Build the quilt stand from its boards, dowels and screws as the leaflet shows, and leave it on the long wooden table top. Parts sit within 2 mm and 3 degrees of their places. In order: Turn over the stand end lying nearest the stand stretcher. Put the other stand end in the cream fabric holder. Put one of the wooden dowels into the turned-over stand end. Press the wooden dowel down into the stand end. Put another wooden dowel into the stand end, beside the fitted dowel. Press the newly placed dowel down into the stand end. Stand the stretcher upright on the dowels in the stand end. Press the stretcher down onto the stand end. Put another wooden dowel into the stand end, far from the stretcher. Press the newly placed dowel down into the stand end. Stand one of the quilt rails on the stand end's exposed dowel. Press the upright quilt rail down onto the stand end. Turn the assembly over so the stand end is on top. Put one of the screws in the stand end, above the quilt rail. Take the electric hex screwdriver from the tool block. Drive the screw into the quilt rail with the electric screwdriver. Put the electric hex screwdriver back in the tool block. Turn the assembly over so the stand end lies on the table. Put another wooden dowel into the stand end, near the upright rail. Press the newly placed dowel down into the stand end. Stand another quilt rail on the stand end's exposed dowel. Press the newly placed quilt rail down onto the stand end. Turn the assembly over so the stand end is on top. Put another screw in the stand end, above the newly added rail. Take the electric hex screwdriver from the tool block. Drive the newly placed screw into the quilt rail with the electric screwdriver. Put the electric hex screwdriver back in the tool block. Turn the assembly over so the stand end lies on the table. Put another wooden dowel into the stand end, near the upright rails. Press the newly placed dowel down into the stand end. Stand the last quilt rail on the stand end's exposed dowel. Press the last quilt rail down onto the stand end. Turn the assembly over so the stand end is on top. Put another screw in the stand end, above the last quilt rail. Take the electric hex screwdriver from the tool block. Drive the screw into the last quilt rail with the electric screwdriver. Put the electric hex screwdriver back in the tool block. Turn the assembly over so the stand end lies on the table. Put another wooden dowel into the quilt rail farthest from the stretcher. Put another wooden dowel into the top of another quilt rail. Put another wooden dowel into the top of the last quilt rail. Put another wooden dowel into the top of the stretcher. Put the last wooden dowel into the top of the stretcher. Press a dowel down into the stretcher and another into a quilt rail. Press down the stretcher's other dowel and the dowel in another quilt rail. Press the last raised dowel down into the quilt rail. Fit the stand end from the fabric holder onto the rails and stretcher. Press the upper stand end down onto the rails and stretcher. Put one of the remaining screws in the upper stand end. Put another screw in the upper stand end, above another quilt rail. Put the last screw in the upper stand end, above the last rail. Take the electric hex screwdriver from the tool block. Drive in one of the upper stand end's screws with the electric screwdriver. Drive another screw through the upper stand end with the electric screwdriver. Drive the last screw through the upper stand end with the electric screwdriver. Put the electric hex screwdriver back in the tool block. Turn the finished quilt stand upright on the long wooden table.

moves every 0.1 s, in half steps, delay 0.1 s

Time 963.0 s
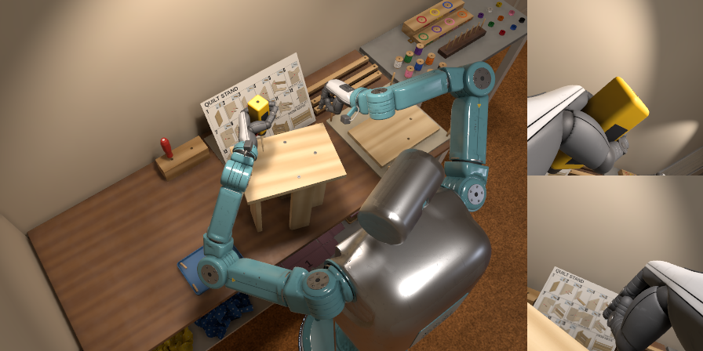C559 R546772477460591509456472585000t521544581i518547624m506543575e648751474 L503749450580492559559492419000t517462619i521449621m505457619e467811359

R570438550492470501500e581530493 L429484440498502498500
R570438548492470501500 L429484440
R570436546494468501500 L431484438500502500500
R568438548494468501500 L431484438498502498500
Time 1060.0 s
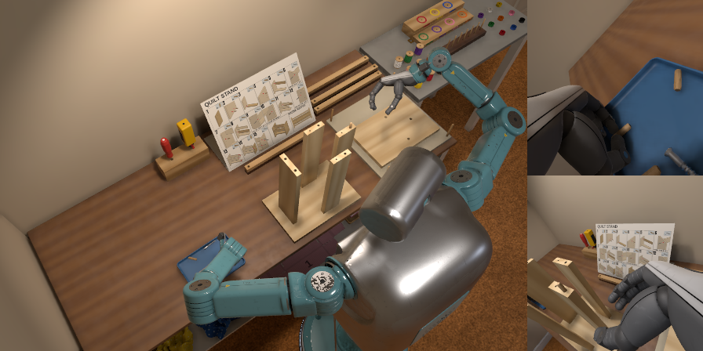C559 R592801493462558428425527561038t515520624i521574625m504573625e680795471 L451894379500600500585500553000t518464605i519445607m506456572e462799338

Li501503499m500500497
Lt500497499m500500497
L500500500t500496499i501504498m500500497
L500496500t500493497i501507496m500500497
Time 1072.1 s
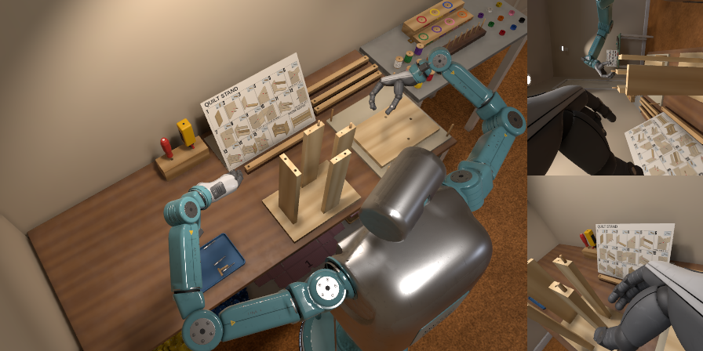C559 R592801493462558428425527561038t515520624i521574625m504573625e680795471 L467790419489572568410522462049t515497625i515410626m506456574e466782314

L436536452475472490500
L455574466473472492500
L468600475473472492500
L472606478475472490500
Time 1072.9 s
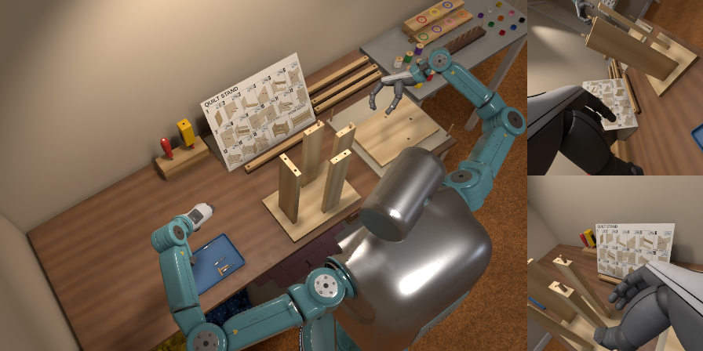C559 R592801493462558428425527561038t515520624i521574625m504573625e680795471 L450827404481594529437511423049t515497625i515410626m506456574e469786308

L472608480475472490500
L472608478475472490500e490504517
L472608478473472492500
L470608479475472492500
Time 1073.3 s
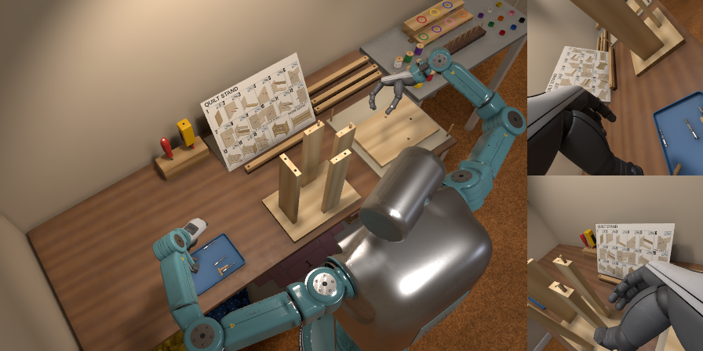C559 R591801493462558428425527561038t515520624i521574625m504573625e680794471 L444850399484598507454499411049t515497625i515410626m506456574e467788312

L470610479475472490500
L470606479475472492500
L474594480476476494500
L479576484482480494500e488512543
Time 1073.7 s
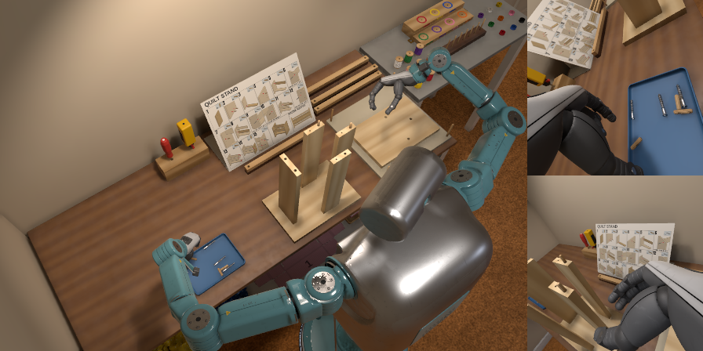C559 R591801493462558428425527561038t515520624i521574625m504573625e680794471 L438872394492599487472485405049t515497625i515410626m506456574e464792321

L485554489488486495500e491510533
L488532495492492497500
L496516498496496500500
L498504498
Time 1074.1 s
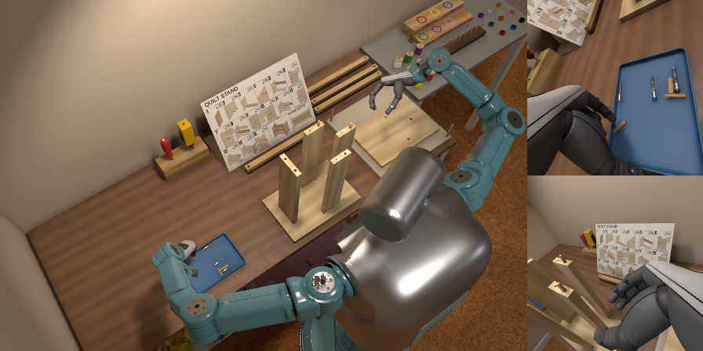C559 R591801493462558428425527561038t515520624i521574625m504573625e680795471 L436880392496598480478479405049t515497625i515410626m506456574e463794326

hold
L500500500
hold
L502506502
L502514502
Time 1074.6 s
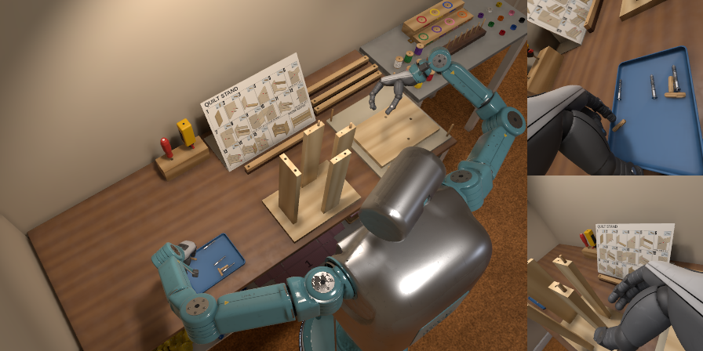C559 R592801493462558428425527561038t515520624i521574625m504573625e680795471 L436881392495598480478480405049t515497625i515410626m506456574e463794326

L502518504
L500516504
L500512504
L500512500
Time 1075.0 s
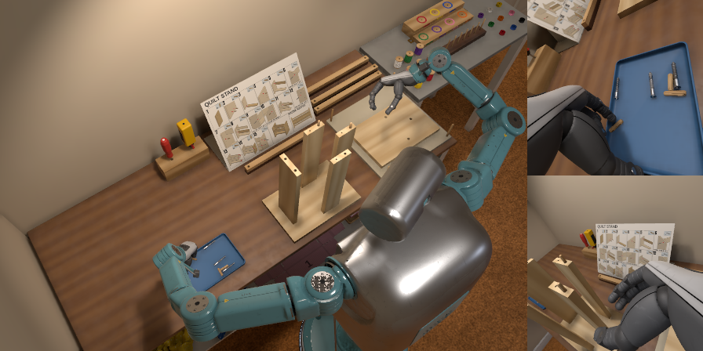C559 R592801493462558428425527561038t515520624i521574625m504573625e680795471 L436884393495598480478479405049t515497625i515410626m506456574e463796328

hold
L498504498
L499502492
L497500484
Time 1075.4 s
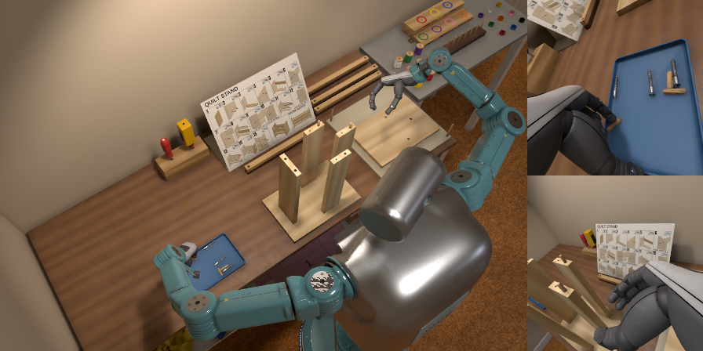C559 R592801493462558428425527561038t515520624i521574625m504573625e680795471 L436885392495598480478480405049t515497625i515410626m506456574e463796327

L496500480
L496500480
L497500484
L499496492
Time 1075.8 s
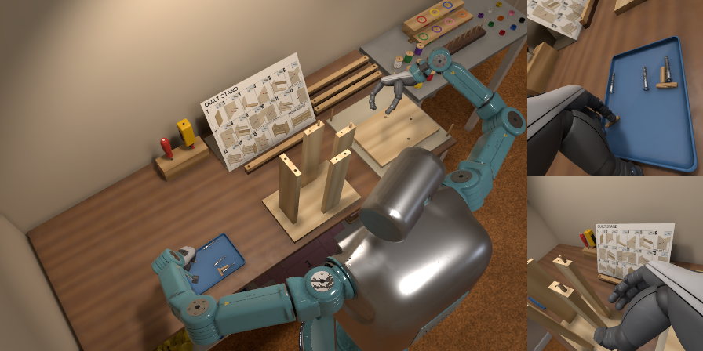C559 R592801493462558428425527561038t515520624i521574625m504573625e680795471 L435885388495598480478480405049t515497625i515410626m506456574e463796325

L500488498
L500476502
L500468504
L500462504
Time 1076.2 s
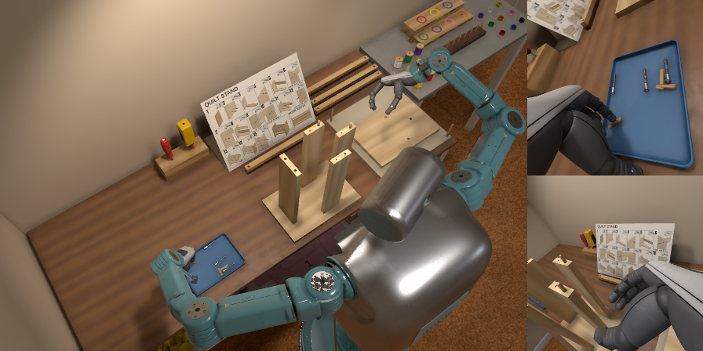C559 R592801493462558428425527561038t515520624i521574625m504573625e680795471 L435881388495598480478480405049t515497625i515410626m506456574e464794323

L500468502
L500482502
hold
hold
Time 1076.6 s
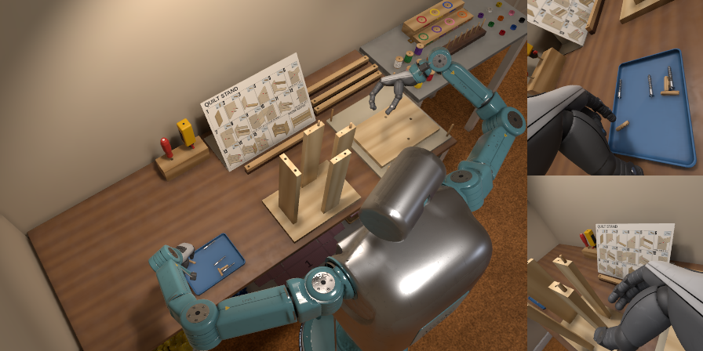C559 R592801493462558428425527561038t515520624i521574625m504573625e680795471 L436876388495598480478479405049t515497625i515410626m506456574e464793322

hold
L494510503498508500500
L487518507498518500500
L487518507500520498500
L490514505500516500500
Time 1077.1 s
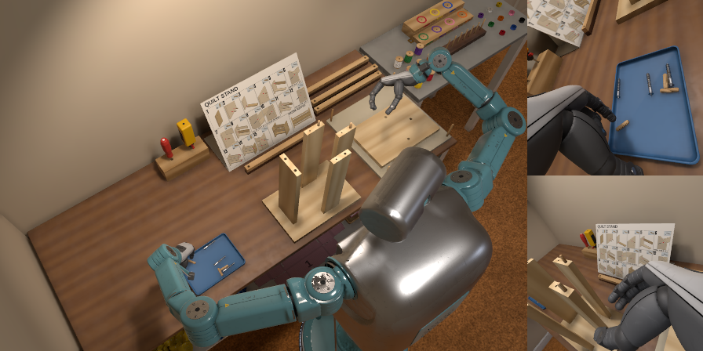C559 R591801493462558428425527561038t515520624i521574625m504573625e680795471 L434879390494598480469479407049t515497625i515410626m506456574e463795326

L494508501500508500500
hold
hold
hold
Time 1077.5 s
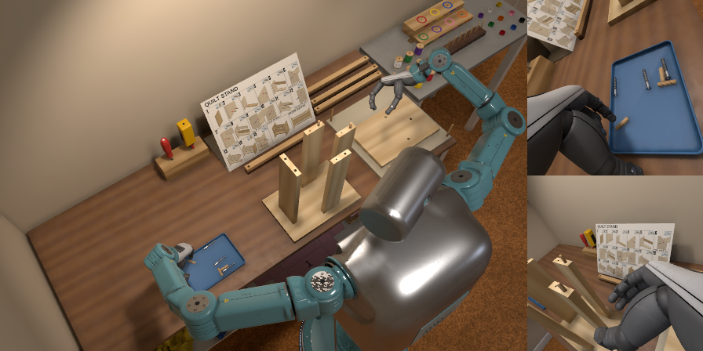C559 R592801493462558428425527561038t515520624i521574625m504573625e680795471 L433880390493598480466479408049t515497625i515410626m506456574e463796328

L500510502
L500518502
L500520502500500502500
L500514502
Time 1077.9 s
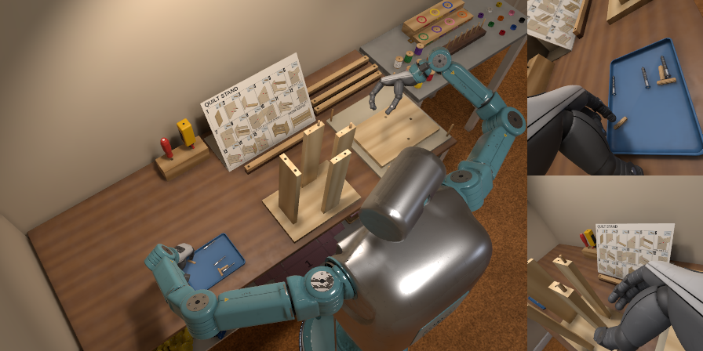C559 R591801493462558428425527561038t515520624i521574625m504573625e680795471 L433883390493598480466479408049t515497625i515410626m506456574e463797329

L502512500
L500510500
L498508498
L498502496
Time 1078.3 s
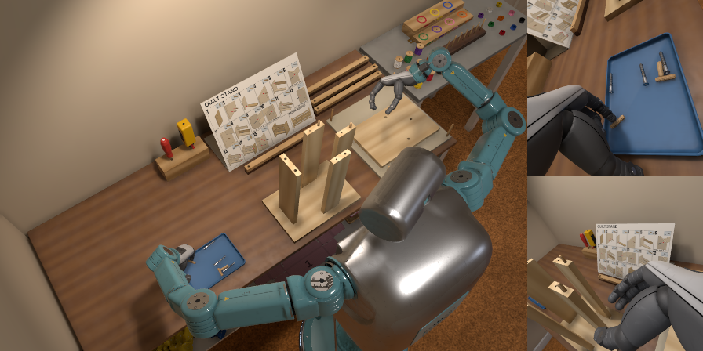C559 R592801493462558428425527561038t515520624i521574625m504573625e680795471 L433885390492598480466479408049t515497625i515410626m506456574e463798330

L497500490
L495500486
L494500481
L493500483
